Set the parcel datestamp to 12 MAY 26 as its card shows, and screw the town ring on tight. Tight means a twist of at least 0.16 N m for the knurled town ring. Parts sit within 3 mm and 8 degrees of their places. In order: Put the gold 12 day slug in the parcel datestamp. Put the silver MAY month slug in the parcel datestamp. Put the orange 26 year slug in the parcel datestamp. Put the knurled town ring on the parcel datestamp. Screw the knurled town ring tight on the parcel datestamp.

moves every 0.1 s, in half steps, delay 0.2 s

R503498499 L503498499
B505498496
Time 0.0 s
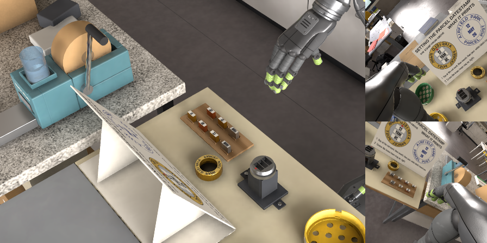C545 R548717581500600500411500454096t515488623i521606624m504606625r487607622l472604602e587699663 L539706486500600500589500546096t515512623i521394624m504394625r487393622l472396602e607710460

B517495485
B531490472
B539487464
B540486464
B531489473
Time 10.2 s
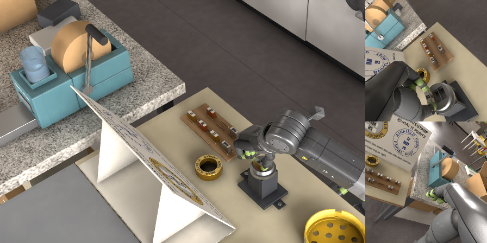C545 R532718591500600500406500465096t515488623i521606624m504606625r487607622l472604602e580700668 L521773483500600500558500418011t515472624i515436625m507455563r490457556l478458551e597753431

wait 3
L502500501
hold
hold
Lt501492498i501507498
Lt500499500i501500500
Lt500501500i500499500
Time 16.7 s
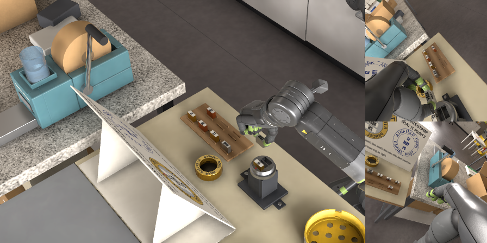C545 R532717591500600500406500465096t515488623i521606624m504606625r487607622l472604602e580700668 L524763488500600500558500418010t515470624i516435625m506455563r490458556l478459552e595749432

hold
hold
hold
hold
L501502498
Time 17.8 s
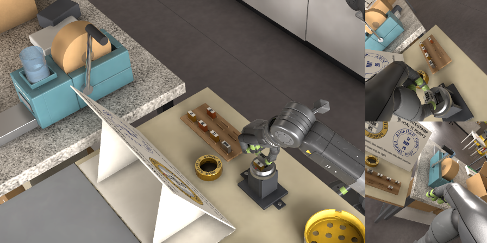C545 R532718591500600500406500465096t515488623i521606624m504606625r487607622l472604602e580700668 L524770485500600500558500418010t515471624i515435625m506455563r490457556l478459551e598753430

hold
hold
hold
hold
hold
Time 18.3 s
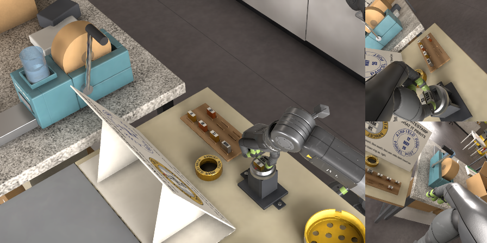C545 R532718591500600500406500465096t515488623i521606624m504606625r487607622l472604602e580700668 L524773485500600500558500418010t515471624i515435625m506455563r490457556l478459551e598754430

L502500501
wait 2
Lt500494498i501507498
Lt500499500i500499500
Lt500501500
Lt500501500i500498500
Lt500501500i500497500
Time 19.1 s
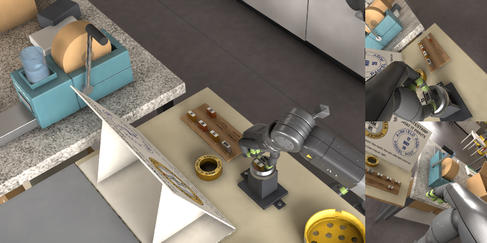C545 R532718591500600500406500465096t515488623i521606624m504606625r487607622l472604602e580700668 L524773485500600500558500418012t514472624i515435625m506456563r490457556l478459551e598754430

L500494500t500502500i500496500
L498472506t501503500i500496501e493480502
L490450515
L471446547t500501500i500499500m500500501
L451462578t500501500m500501505r500501502l500501501
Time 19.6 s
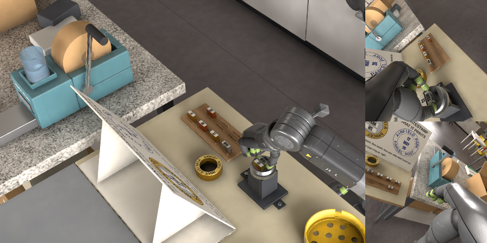C545 R532718591500600500406500465096t515488623i521606624m504606625r487607622l472604602e580700668 L524771485500600500558500418017t514475624i515431625m506456563r490457556l478459551e598753431

L437482596m500501506r500502506l501502505
L433498601m500500506r500502504l500501504
L435516602m500500506r500502506l501501506
L437528598m500500505r500501505e443496577
L440542595m500501503r500501505l501501504
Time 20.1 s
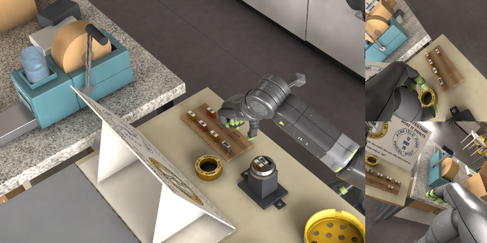C545 R532718591500600500406500465096t515488623i521606624m504606625r487607622l472604602e580700668 L512764503501600500558499418019t515477624i515429625m506457568r490459560l478460554e582747444

L441548591m500500502r500500502l500500502
L442556589r500500501
L444560585
L456564571e476514574
L467560554e483502556
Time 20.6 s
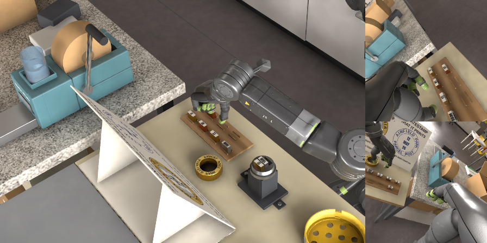C545 R532718591500600500406500465096t515488623i521606624m504606625r487607622l472604602e580699668 L495776529501600500558499418019t515477624i515429625m506457574r490460566l478461559e568749469

L481538527e490498531
L493514508
L501500498501500503500
hold
hold
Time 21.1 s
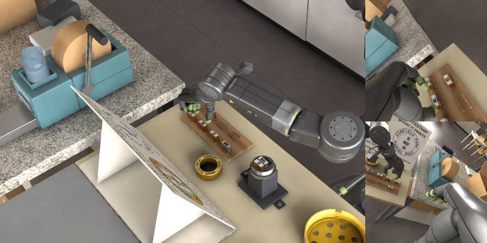C545 R532718591500600500406500465096t515488623i521606624m504606625r487607622l472604602e580699668 L489786539500600500558499418019t515477624i515429625m506457574r490460566l478461559e565749477

L501520496e501502498
L500540494e505506493
L501542492e503506493
L502526494e501502496
L503510499
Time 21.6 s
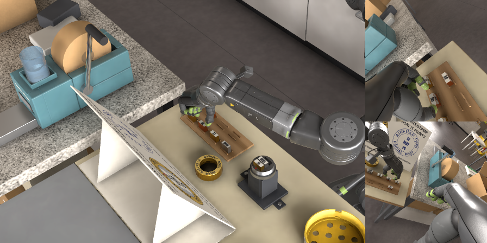C545 R532717591500600500406500465096t515488623i521606624m504606625r487607622l472604602e581699668 L489790539500600500558500418019t515477624i515429625m506457574r490460566l478461559e566750476

hold
hold
hold
hold
hold
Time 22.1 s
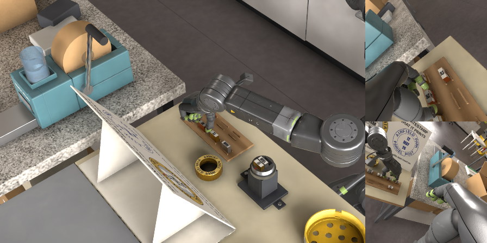C545 R532718591500600500406500465096t515488623i521606624m504606625r487607622l472604602e580699668 L489794538500600500558500418019t515477624i515429625m506457574r490460566l478461559e566750475

hold
L503496499
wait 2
L503496499t500495500i500505500
L503496499500498500500t500490500i500511500
Lt500489500i501512500
Lt500498499i500502499
Lt501494498i501507497m500500498r500500498l501500498
L503492497t501488496i502512495m500500497r500500497
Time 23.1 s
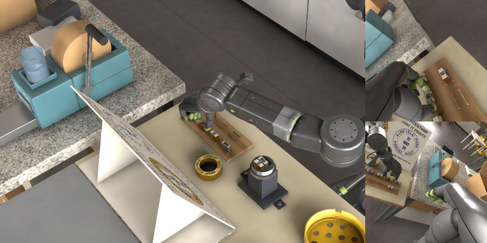C545 R532718591500600500406500465096t515488623i521606624m504606625r487607622l472604602e580699668 L489793538500600500558500419011t515472625i515435626m506457574r490460566l478461559e566750475

L503466497t502487496l501500497
L507436494t501485496i502512497m500500497r500500497
L521416478m500500497r500500497l501500498
L540412458t501487497i502513497m500500497l500500498
L555422435i502514496m500500497r500500497l500500498e529464419
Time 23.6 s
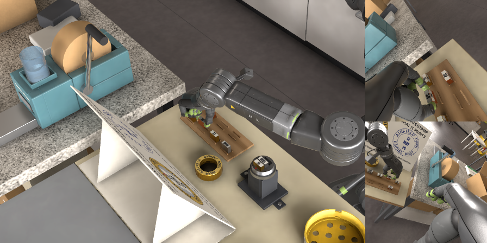C545 R532718591500600500406500465096t515488623i521606624m504606625r487607622l472604602e581699668 L489788538500600500558500419010t515471624i515435625m506457571r490460563l479461556e566747475

L564434424e538472412
L568446417m500500497r500499497l500499498e547480411
L570448418e551484417
L570450418m500500497l500499498e554484422
L570450418e556486427
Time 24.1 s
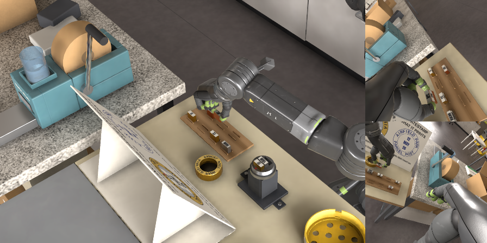C545 R532717591500600500406500465096t515488623i521606624m504606625r487607622l472604602e581699668 L501770523499600500558500419010t515471624i516435625m507457566r490460559l479460554e573740456

L570458413m500499498r499499499l500499499e561492429
L571470410e567498432
L568492406e572508436
L563514409t502486496m500499500r500499499l500499499e574518441
L544538429e562526455
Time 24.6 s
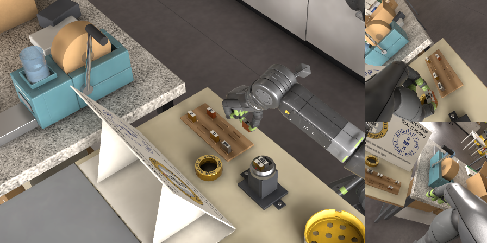C545 R532718591500600500406500465096t515488623i521606624m504606625r487607622l472604602e580700668 L520760500499600500558500419011t515471624i516435625m507456563r490458557l478459551e592738434

L525550456
L509536482
hold
L501500498
L503498499
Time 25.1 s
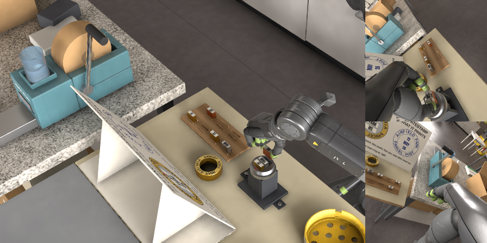C545 R532717591500600500406500465096t515488623i521606624m504606625r487607622l472604602e580700668 L527768487500600500558500419011t515471624i515435625m507455563r490458556l478458551e601743427

hold
L501498498
L498502495
L496504494
L499504497
L501506498
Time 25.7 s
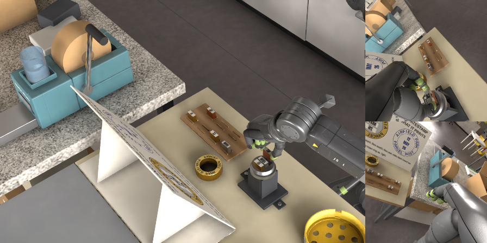C545 R532718591500600500406500465096t515488623i521606624m504606625r487607622l472604602e580700668 L527768487500600500558500419011t515471624i515435625m507455563r490458556l478458551e601743427

L503510499
L503514499
L502520501
L503518499
hold
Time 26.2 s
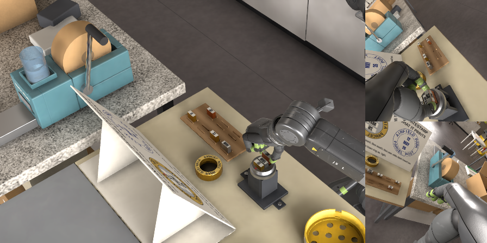C545 R532717591500600500406500465096t515488623i521606624m504606625r487607622l472604602e580700668 L527771486500600500558500419011t515471624i515435625m507455563r490458556l478458551e602745427

hold
hold
Lt501493498i501506498
Lt500499500i501500500
Lt500501500i500499500
Lt500502500i500498500
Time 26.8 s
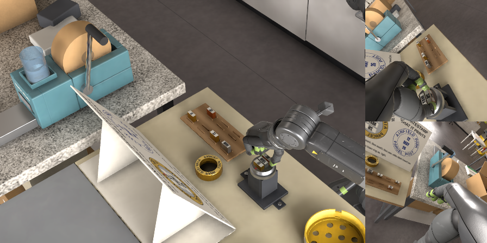C545 R532718591500600500406500465096t515488623i521606624m504606625r487607622l472604602e580700668 L527773486500600500558500419012t515471624i515435625m507455563r490458556l478458551e602746427

Lt500502500i500498500
L500496500t500503500i500497500
L497476503t500508500i500490500m500501504r500500503l500502503
L487454506t500513500i500483500m500501506r500501504l500501503
L459446518t500517500i500482500m500500506r500502507l501503504
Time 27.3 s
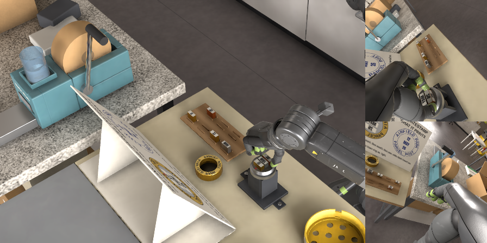C545 R532718591500600500406500465096t515488623i521606624m504606625r487607622l472604602e580700668 L527773486500600500558500419017t515475624i516432625m507455563r490458556l478458551e601745427

L428458532t500518500i499483500m500500506l501501505
L406478543t500516500i499488500m500501505r500500504l500500503
L401498545t500510500m500501504r500500502l500500503e421482572
L406522543i500497500r500500502e432492570
L414544540r500500502
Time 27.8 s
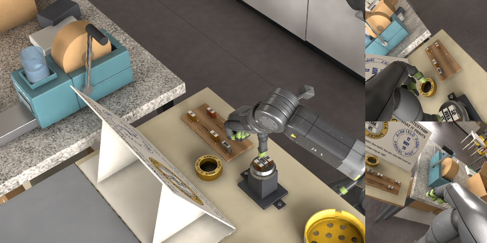C545 R532717591500600500406500465096t515488623i521606624m504606625r487607622l472604602e580700668 L514764492500600500558500419050t515497625i515408625m507456572r490460563l478460557e589741436

L428568530l501500501
L444584523501502503500r500500501l501500501
L465588512m500500501
L482578508
L495548502
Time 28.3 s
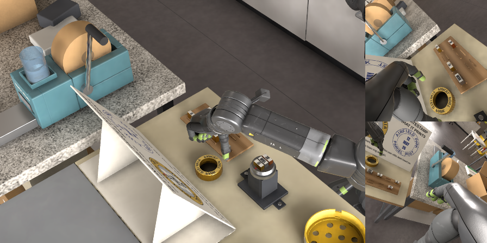C545 R532718591500600500406500465096t515488623i521606624m504606625r487607622l472604602e580700668 L493778502501600500557500418056t515501624i515405625m507457574r490459566l479461559e575746454

hold
hold
hold
L503530497
L504558495497498501500
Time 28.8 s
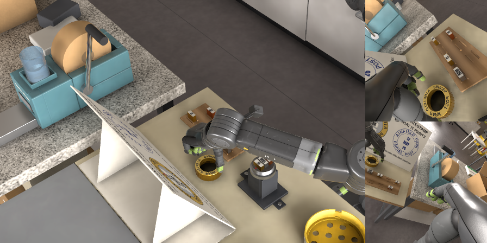C545 R532717591500600500406500465096t515488623i521606624m504606625r487607622l472604602e581700668 L491787503500600500557500418056t515501624i515405625m507457574r490460566l479461559e575749455

L504558495e505524498
L501530498e503510499
L502510501e500502500
hold
hold
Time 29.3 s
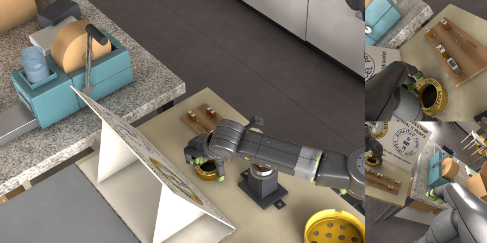C545 R532718591500600500406500465096t515488623i521606624m504606625r487607622l472604602e580700668 L491796502500600499558499419056t515501624i515405625m507457574r490460566l479461559e575753454

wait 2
Lt500495500i500506500
Lt500489500i500512500
Lt500489500i500512500
Lt500489500i500501500
L503496499t500498500i500504500m500500499
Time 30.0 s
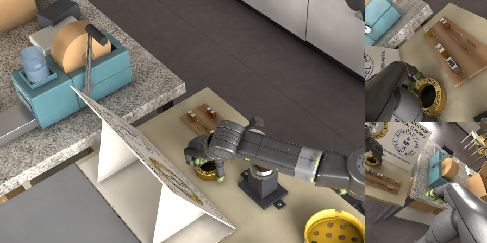C545 R532718591500600500406500465096t515488623i521606624m504606625r487607622l472604602e580700668 L491797502500600499558500419045t515495625i515413625m507457574r490460566l479461559e575754454

Lt500491500i501512500m500500497r500500497l500500498
Lt501485499i502521499
L503490499t501483499m500500497r500500497l501500497
L503464499502502501500t501480498i502520498m500500497r500500497
L503430497502504501500m500500497r500500497l501499498
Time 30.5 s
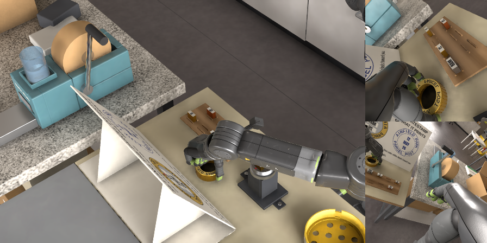C545 R532718591500600500406500465096t515488623i521606624m504606625r487607622l472604602e580700668 L491797502500600499558499419043t515493624i515415625m507457572r490460564l479461557e575753454

L510398495500504500500i501520498m500500497r500500497l500500498
L521382491500504500500m500500497r500500497l500500498
L539380481500504500500e515442472
L560394467500504500500m500500497r500499497l500499498e531450452
L581420456e551470434
